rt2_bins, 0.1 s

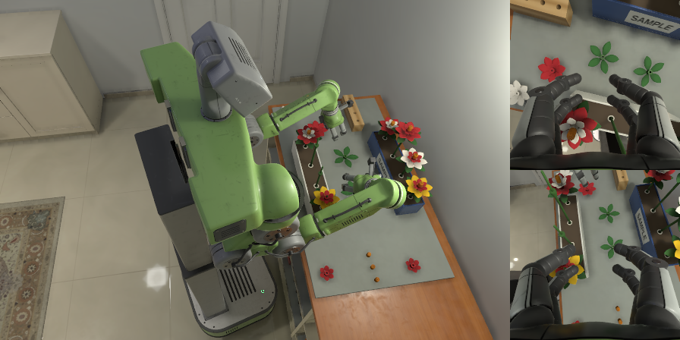R 481 -88 290, 23 58 -78, 93 -37 -1, 55, tips 18 -36 147, 18 36 147, -18 36 146, -18 -35 146. L 567 184 215, 34 -1 -94, -4 -100 0, 40, tips 18 28 147, 18 -28 147, -18 -28 147, -18 28 147. Base. Camera -101 -500 1314, 22 48 -85, 92 -39 2

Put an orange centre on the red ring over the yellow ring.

0 128 111 121 129 128 132 142 128 128 128 128 128 128 128 128 128 128 128 128 128 128 128 128 128 128 176 128 128 128 128 128 128 128 128 128 128 128 128 128 128 128
